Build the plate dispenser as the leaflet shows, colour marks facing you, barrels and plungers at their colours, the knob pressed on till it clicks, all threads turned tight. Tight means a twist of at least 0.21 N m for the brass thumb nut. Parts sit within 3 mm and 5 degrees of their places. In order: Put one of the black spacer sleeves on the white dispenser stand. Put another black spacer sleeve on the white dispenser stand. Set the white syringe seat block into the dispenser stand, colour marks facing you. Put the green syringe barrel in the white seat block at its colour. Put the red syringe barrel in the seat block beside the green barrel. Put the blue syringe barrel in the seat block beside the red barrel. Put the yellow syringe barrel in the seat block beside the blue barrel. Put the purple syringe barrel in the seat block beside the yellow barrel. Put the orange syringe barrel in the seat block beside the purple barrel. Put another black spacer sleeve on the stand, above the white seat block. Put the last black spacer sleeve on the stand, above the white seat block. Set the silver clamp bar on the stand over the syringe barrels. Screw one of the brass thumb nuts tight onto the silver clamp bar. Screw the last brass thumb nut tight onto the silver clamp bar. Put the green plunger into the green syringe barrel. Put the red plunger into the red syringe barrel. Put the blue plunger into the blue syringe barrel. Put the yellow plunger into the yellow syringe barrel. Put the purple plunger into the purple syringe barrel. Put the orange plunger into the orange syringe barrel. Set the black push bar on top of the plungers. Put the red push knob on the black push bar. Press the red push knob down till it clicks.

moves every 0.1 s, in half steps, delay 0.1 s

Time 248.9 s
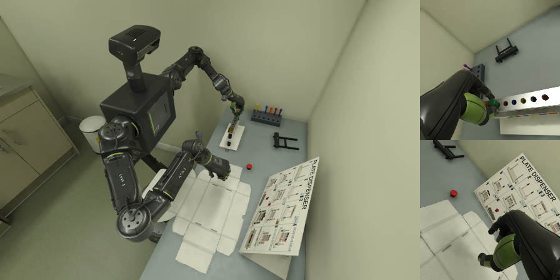C546 R513680371499600500600501502027t515517624i515576625m506543574r490540566l479539559e451639303 L545683484505600499400505500003t516466624i516441626m506455563r490457556l478458551e480625551

hold
Lt500496499i500505498
L497498500t500501500i500501500
L497496500t500502500i500498500
L499494499t500504500i500496500
L499480499t500507500i500492500m500500502r500501502l500501501
L500466500i499493500m500503504r500503503l501502505
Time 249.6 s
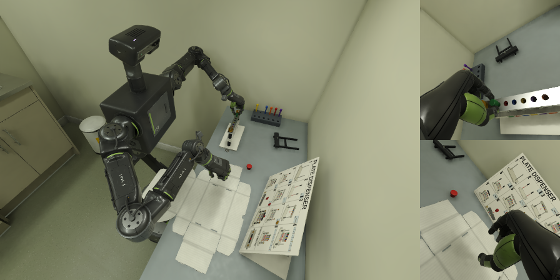C546 R513680371499600500600501502027t515517624i515576625m506543574r490540566l479539559e451639303 L545682484505600499400505500009t516471624i516437626m506455563r490458556l478458551e480625551

L506466503500494500500t499503500m500500505r500502506l500502503
L519474509500486500500m500500506r500501504l501502505
L544490520500480500500m500500505r500500503l500500503
L565504529500474500500m500500503r500500502
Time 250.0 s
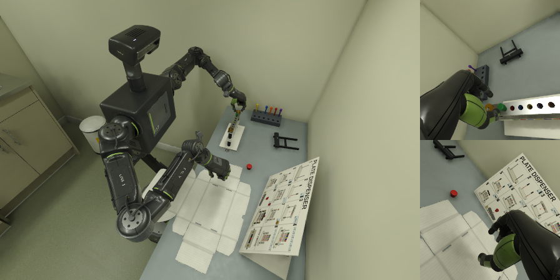C546 R513680371499600500600501502027t515517624i515576625m506543574r490540566l479539559e451639303 L549677486505600500400505493014t515474624i515432626m506456569r490460562l478460556e483629550

L578514536500468503500i500501500m500500502r500500502l500500502
L584518538501464501500m500500502r500500502e546570466
L586518540500464500500r500500502
L586516540500464500500m500500502r500500502l501500501
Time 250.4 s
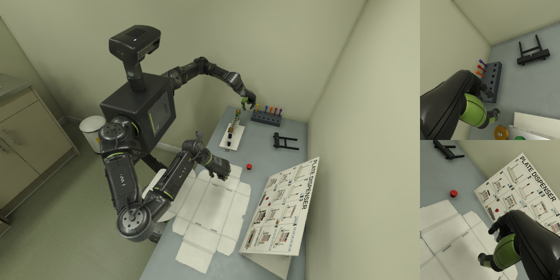C546 R514680371499600500600501502027t515517624i515576625m506543574r490540566l479539559e451639303 L569681496503600500406502465014t515474624i515433626m507457572r490460564l478460558e492644543

L584518541500464500500m500500502r500500502
L587518541501462499500
L587518541503462500500l500501501
L589518542500464500500
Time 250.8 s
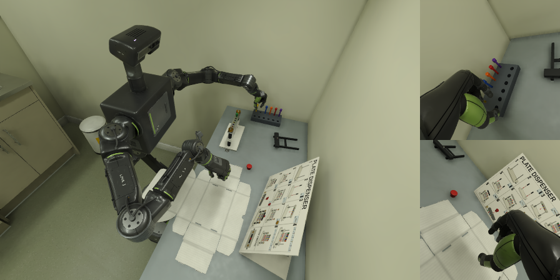C546 R513680371499600500600501502027t515517624i515576625m506543574r490540566l479539559e451639303 L586685504501600500418501443014t515474624i515433626m507457574r490460566l479460559e504653531

L589516542501464499500
L584516541501464499500
L574512534500468497500
L564510531501474499500
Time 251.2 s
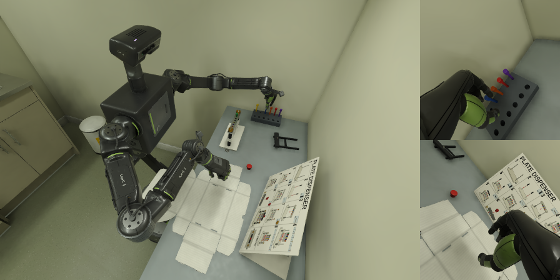C546 R513680371499600500600501502027t515517624i515576625m506543574r490540566l479539559e451639303 L607690514499600499438499422014t515474624i515433626m507457574r490460566l478461560e517652514

L554508527503478497500
L542504522503482497500
L529500516503488497500
L512496508
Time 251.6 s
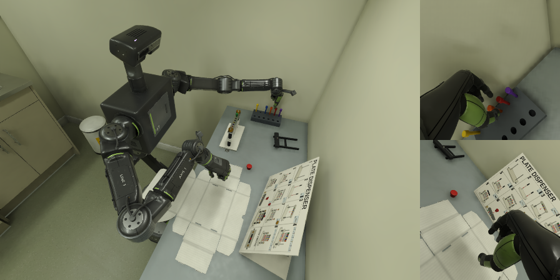C546 R513680371499600500600501502027t515517624i515576625m506543574r490540566l479539559e451639303 L617693518499600499449499414014t515474624i515433626m507457574r490460566l478461560e527643498

hold
L497496503501498499500
hold
hold
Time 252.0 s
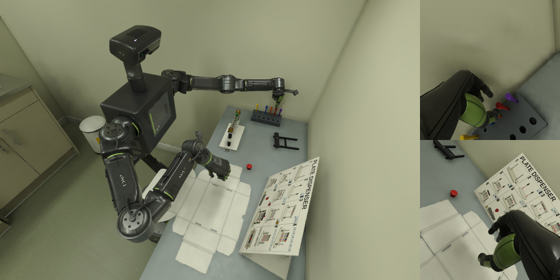C546 R513680371499600500600501502027t515517624i515576625m506543574r490540566l479539559e451639303 L618692519500600500450500414014t515474624i515433626m507457574r490460566l478461560e527642496

hold
hold
hold
L493496499
hold
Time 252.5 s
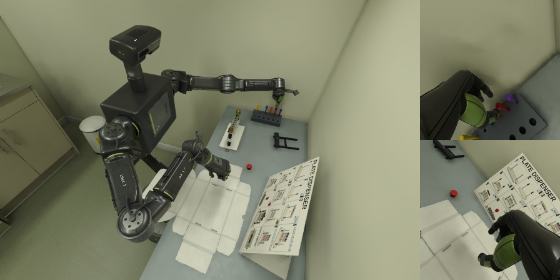C546 R513680371499600500600501502027t515517624i515576625m506543574r490540566l479539559e451639303 L618692519500600500450500414014t515474624i515433626m507457574r490460566l478461560e527643497

hold
hold
L496506499499500499500
L496516499
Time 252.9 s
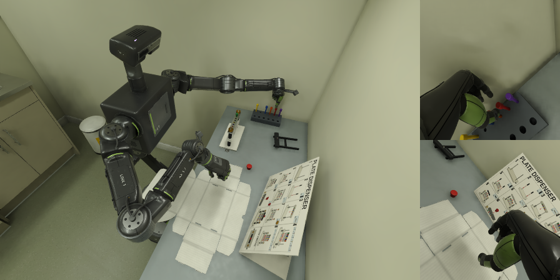C546 R513680371499600500600501502027t515517624i515576625m506543574r490540566l479539559e451639303 L618693519500600500450500414014t515474624i515433626m507457574r490460566l478461560e527643497

L496524499
L497526497t500496501i500506500
L496520499
L496508499t500496500i500506499
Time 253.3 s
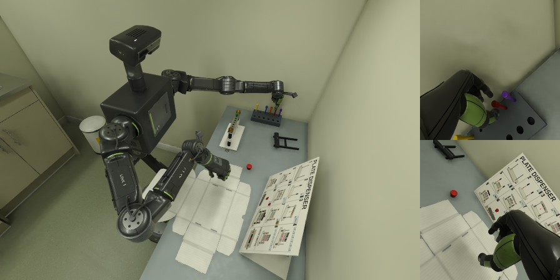C546 R513680371499600500600501502027t515517624i515576625m506543574r490540566l479539559e451639303 L618699519500600499450499414011t515472624i515435626m507457574r490460566l478461560e527644495

L496502499t500494500i501507500
L496498499t500494500
Lt500495500i501505500
Lt500497499
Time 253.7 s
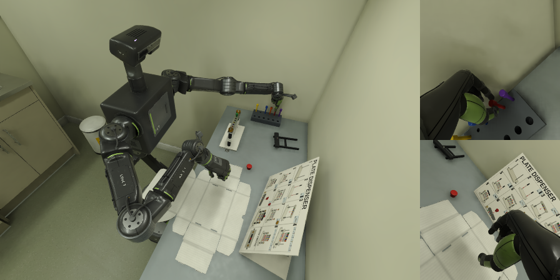C546 R513680371499600500600501502027t515517624i515576625m506543574r490540566l479539559e451639303 L618700519500600499450500414003t515468625i516441626m507457574r490460566l478461560e527644494

Lt501493497i501508497m500500498r500500498l500499498
L496494499t501490496i501511495m500500497r500500497l501500497
L496480499i501510496m500500497l501499497
L496464499500502500500t501488497i502511497m500500497r500500497l501499497
L493454496m500500497r500500497
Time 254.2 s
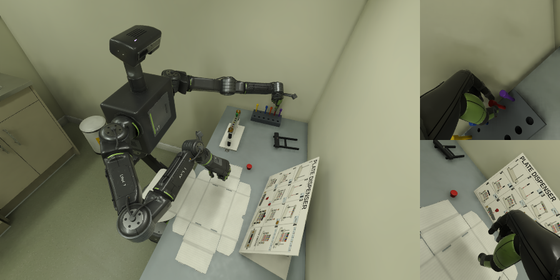C546 R513680371499600500600501502027t515517624i515576625m506543574r490540566l479539559e451639303 L618697518500600499449500414002t515467624i516442625m507457571r490460563l479461557e527644496

L490448491500506500500m500500497l500500498
L488440478500514500500m500500497r500500497l500500498
L483430465500520500500
L479418454500526500500i501512496m500500497r500499497l500499498e488494537
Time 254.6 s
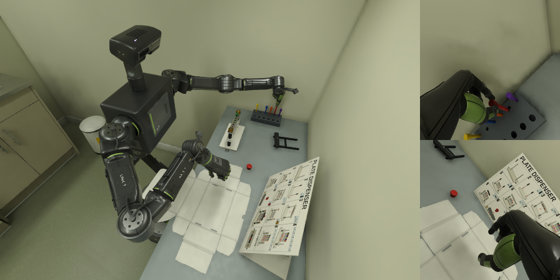C546 R513680371499600500600501502027t515517624i515576625m506543574r490540566l479539559e451639303 L616685515500600500443500418002t515467624i516442626m507456567r490460560l479460554e524645504

L475414450500528500500e489488533
L468422449499528501500m500500497r500499498l500499498e491488527
L456434450499528501500
L444452452499526501500
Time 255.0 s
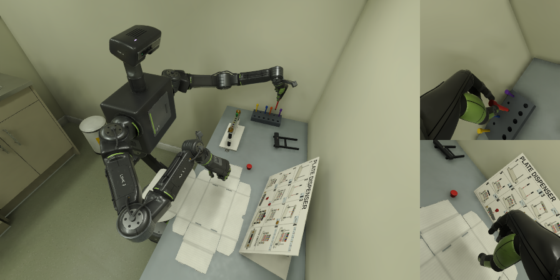C546 R513680371499600500600501502027t515517624i515576625m506543574r490540566l479539559e451639303 L610668505500600500427500431002t515467625i516442626m507456565r490459558l478459552e521644512

L431468454499526501500i502511496m500499499r500499499l500499499
L417484455499528501500
L407496454499530501500
L403500455499530501500m500499499r499499499
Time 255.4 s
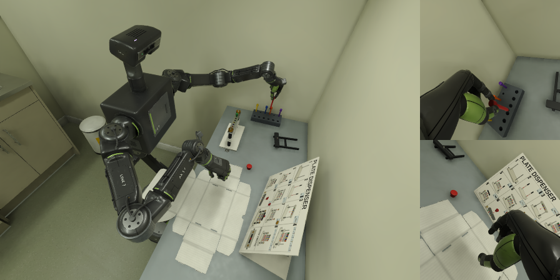C546 R513680371499600500600501502027t515517624i515576625m506543574r490540566l479539559e451639303 L592663493501600500413500451003t515467625i516442626m507455563r490458556l478458551e514648522

L401502454499530501500
L401502454499532501500e460498547
L401502454499532501500e462496542
L399502460499530501500e462494539
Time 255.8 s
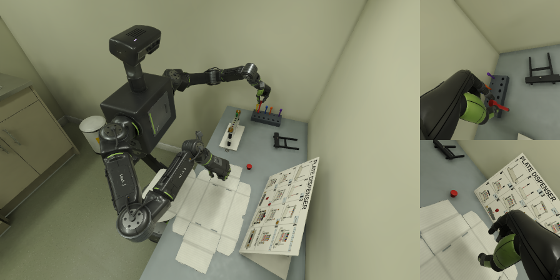C546 R513680371499600500600501502027t515517624i515576625m506543574r490540566l479539559e451639303 L573663485501600500405501469003t515467625i516442626m507455563r490458556l478458551e505648533

L396504466499530501500e457484545
L400506480499530501500
L409506493499528501500
L431506502499520501500
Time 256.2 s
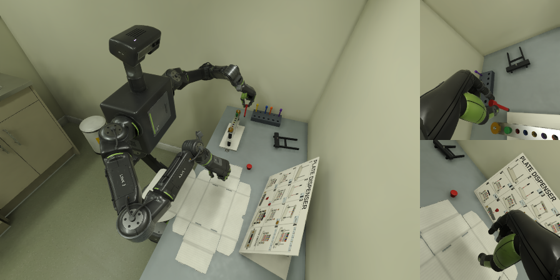C546 R513680371499600500600501502027t515517624i515576625m506543574r490540566l479539559e451639303 L549665479501600500400501494003t515467625i516442626m507455562r490458556l478458551e493641544

L453504504497512503500
L477500501497506503500
hold
hold
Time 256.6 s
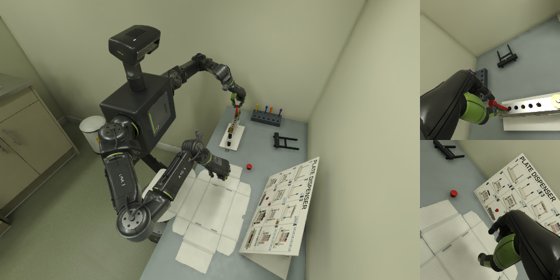C546 R513680371499600500600501502027t515517624i515576625m506543574r490540566l479539559e451639303 L543666480500600500400500500003t515467625i516442626m507455562r490458556l478458551e487634548

hold
hold
hold
L497498497498502496500
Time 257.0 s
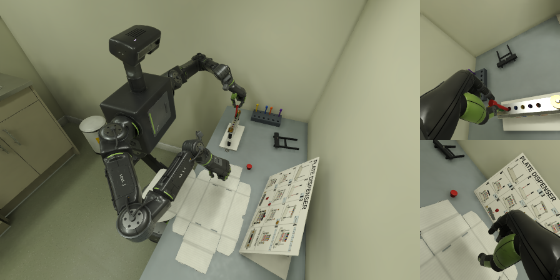C546 R513680371499600500600501502027t515517624i515576625m506543574r490540566l479539559e451639303 L543666479500600499400500500003t515467625i516442626m507455562r490458556l478458551e487634548

hold
L499500499498500496500
L499504499
L497506500
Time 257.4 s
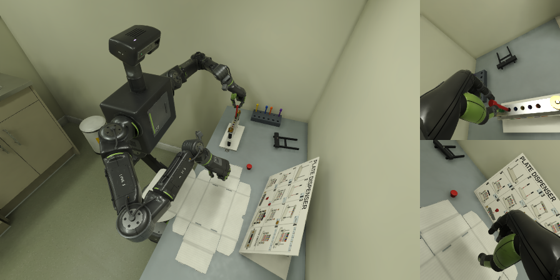C546 R513680371499600500600501502027t515517624i515576625m506543574r490540566l479539559e451639303 L544667479503600498400503501003t515467625i516442626m507455562r490458556l478458551e485632549

L497504500
L497506500
L497508497
L497504497
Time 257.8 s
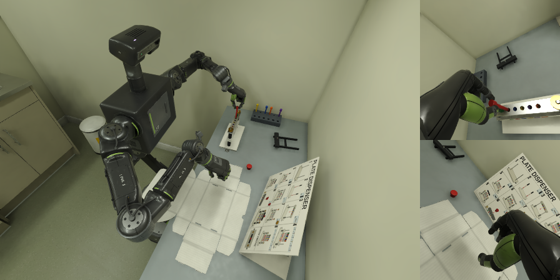C546 R513680371499600500600501502027t515517624i515576625m506543574r490540566l479539559e451639303 L544669479503600498400503501003t515467625i516442626m507455562r490458556l478458551e484631549

hold
L497498500
hold
hold
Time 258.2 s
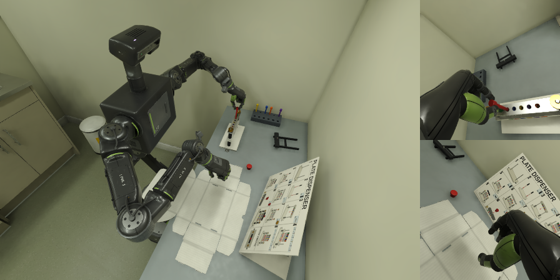C546 R513680371499600500600501502027t515517624i515576625m506543574r490540566l479539559e451639303 L544669479503600498400503501003t515467625i516442626m507455562r490458556l478458551e484631550

L499500499
L499504499
L497508500
L497506500
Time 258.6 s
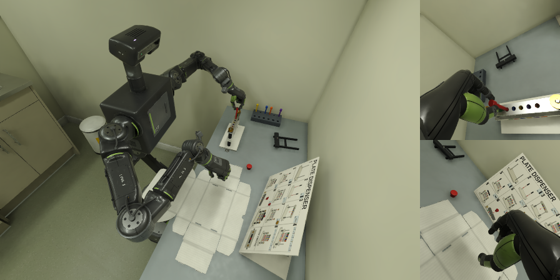C546 R513680371499600500600501502027t515517624i515576625m506543574r490540566l479539559e451639303 L544670479503600498400503501003t515467625i516442626m507455562r490458556l478458551e484631550

hold
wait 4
L499500499
hold
hold
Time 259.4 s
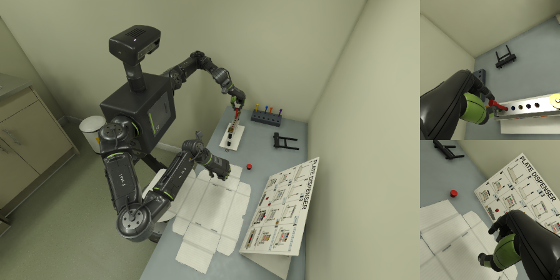C546 R513680371499600500600501502027t515517624i515576625m506543574r490540566l479539559e451639303 L544671479503600498400503501003t515467625i516442626m507455562r490458556l478458551e484631550

hold
L497510500
L497526500
L497540500
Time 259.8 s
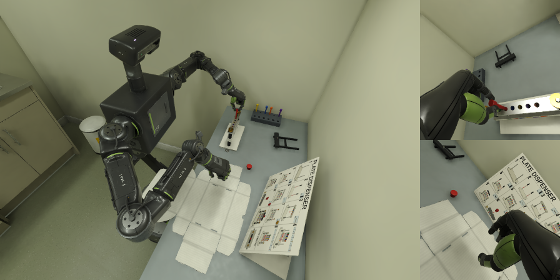C546 R513680371499600500600501502027t515517624i515576625m506543574r490540566l479539559e451639303 L544674479503600498400503501003t515467625i516442626m507455562r490458556l478458551e484631550

L499546499
L499536499
L497522500
L497514500
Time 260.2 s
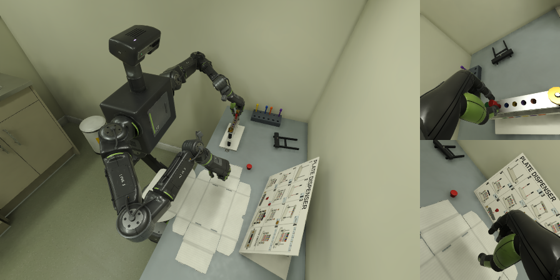C546 R513680371499600500600501502027t515517624i515576625m506543574r490540566l479539559e451639303 L544683479503600498400503501003t515467625i516442626m507455562r490458556l478458551e483632550

L497510500
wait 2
Lt501492498i501509497r500499500
L500500500t500497499i500503499r500499500
Lt500501500i500499500r500501500
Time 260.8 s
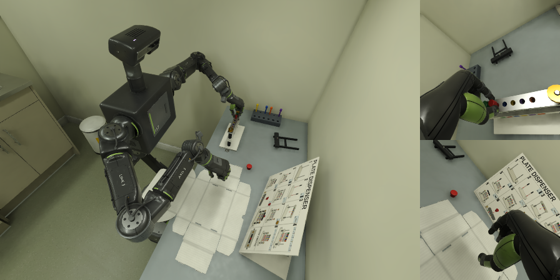C546 R513680371499600500600501502027t515517624i515576625m506543574r490540566l479539559e451639303 L544684479503600498400503501004t516467625i516442626m507455562r490457556l478458551e483632550

L497496500t500503500i500497500r500501500
L497482500t500505500i500495500
L500468500500498500500t500508499i499490499m500501505r500501504l501502502
L509466505500492500500t500505500i499492500m500502507l501503504
